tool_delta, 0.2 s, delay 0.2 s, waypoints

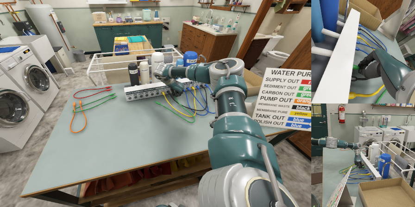R 136 486 610, 0 99 16, 100 0 -3, 1, tips 16 36 125, 24 51 126, 6 53 127, -10 41 61, -21 39 55. Base. Head -36 43. Camera 1380, 0 68 73, 100 0 0

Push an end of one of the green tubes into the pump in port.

R502501501500500500499t504538481i494480491m498480488r500500497l500501497 B500500500
